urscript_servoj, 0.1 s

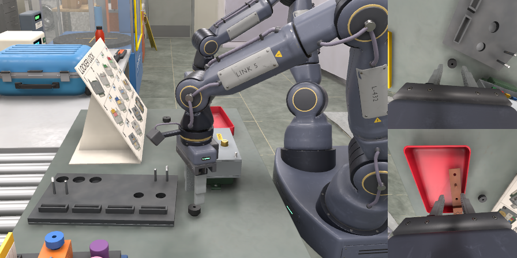R joints 29 6 25 115 -40 62 -82, 367 -333 69, 3 -20 -98, 99 14 0, 39. L joints -18 23 -7 104 -20 59 38, 435 166 56, 0 0 -100, 26 -97 0, 46. Torso joints 441. Base. Camera 515 888 505, -10 -92 -39, -100 10 2
servoj([0.5060, 0.1079, 0.4443, 2.0140, -0.6956, 1.0743, -1.4299]) # right
rq_move(164) # right
servoj([-0.3209, 0.4017, -0.1272, 1.8074, -0.3413, 1.0323, 0.6553]) # left
rq_move(148) # left
set_torso([0.441])
set_base([0.000, 0.000, 0.0000])

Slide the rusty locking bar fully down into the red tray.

servoj([0.5195, 0.1118, 0.4345, 1.9900, -0.6918, 1.0787, -1.4631]) # right
rq_move(143) # right
set_base([0.000, 0.000, -0.0001])
